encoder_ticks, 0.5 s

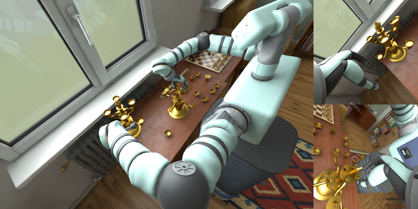R joints 97 16 -74 77 -129 154 -21, 384 28 261, -3 3 -100, -75 -66 0, 26, tips 13 20 104, 20 59 105, 5 58 105. L joints 33 129 -45 118 119 -31 21, 414 475 314, 0 -1 -100, -100 0 0, 70, tips 12 2 105, 20 -80 105, 5 -80 105. Torso joints 258. Base. Camera 37 536 909, 46 -41 -79, -76 -64 -11
3146,2226,1203,2926,583,3795,1815,26,13,20,104,20,59,105,5,58,105,2419,3518,1539,3387,3399,1694,2282,70,12,2,105,20,-80,105,5,-80,105,258,0,0,2048

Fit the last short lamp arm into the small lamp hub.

3212,2224,1195,2904,638,3805,1812,26,12,20,104,20,59,105,5,58,105,2418,3517,1538,3387,3399,1695,2281,71,13,3,105,20,-81,105,5,-81,105,258,0,0,2048
